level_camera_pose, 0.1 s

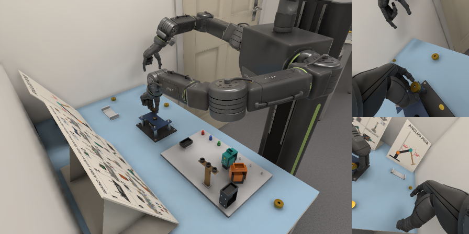R -132 405 1000, 0 100 0, -96 0 -29, 42, tips 13 2 105, 12 76 106, 5 37 62, -8 34 56, -18 33 50. L -115 503 780, 0 100 -1, 58 -1 -82, 21, tips 13 -22 104, 20 -63 106, 4 -47 100, -8 -35 49, -18 -34 45. Base. Camera 557, -2 57 82, 100 4 0
R467601500500600500404500471042t500500500i500500500m500500500r500500500l500500500 L471626445500600499558499418021t500500500i500500500m500500500r500500500l500500500 B500500500

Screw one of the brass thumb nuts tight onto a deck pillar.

L472626446500600500590499456033t500502501i500503500m502477506r500500504l500500502
